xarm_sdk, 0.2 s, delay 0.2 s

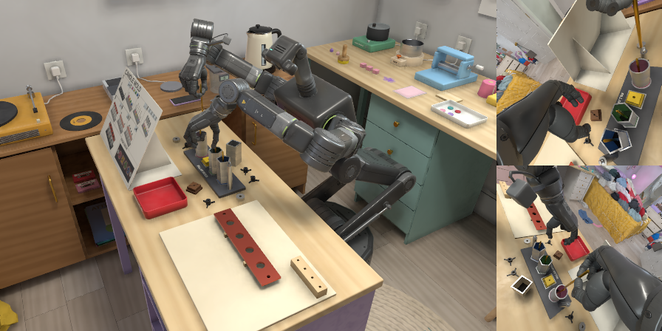R 517 -96 253, -8 11 -99, 82 58 0, 0, tips 18 36 107, 19 52 108, 6 44 67, -10 42 59, -21 41 54. L 578 59 169, 0 1 -100, -81 59 1, 44, tips 15 -17 124, 24 -76 125, 6 -76 125, -10 -40 66, -21 -39 60. Base. Camera 1009 1128 878, -40 -72 -57, -88 48 0
right.set_servo_cartesian([516.9, -95.9, 252.8, -179.7, -7.9, 125.3])
right.set_gripper_position(0)
right.move_thumb(17.8, 36.2, 106.6)
right.move_index(19.0, 52.4, 107.7)
right.move_middle(6.4, 43.5, 66.7)
right.move_ring(-9.5, 41.6, 59.5)
right.move_little(-21.2, 40.7, 53.5)
left.set_servo_cartesian([578.0, 59.0, 168.7, 179.6, 0.7, -126.2])
left.set_gripper_position(387)
left.move_thumb(15.0, -17.4, 124.0)
left.move_index(23.6, -76.3, 125.2)
left.move_middle(6.2, -76.0, 125.0)
left.move_ring(-9.6, -39.9, 66.2)
left.move_little(-21.0, -38.7, 59.9)
base.move(0.0, 0.0, 0.0)

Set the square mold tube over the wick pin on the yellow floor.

right.set_servo_cartesian([524.6, -45.1, 217.4, -179.9, -8.0, 125.2])
right.set_gripper_position(2)
right.move_thumb(18.1, 38.6, 105.8)
right.move_index(19.5, 50.2, 106.7)
right.move_middle(6.4, 43.5, 67.1)
right.move_ring(-9.7, 41.1, 60.0)
right.move_little(-20.6, 40.3, 54.2)
left.set_servo_cartesian([582.3, 67.2, 166.5, 180.2, -0.2, -129.5])
left.set_gripper_position(390)
left.move_thumb(15.3, -17.5, 124.0)
left.move_index(23.5, -76.4, 125.2)
left.move_middle(6.2, -76.7, 125.0)
left.move_ring(-9.7, -40.2, 65.5)
left.move_little(-20.8, -38.6, 60.0)
base.move(-0.1, 0.1, 0.0)
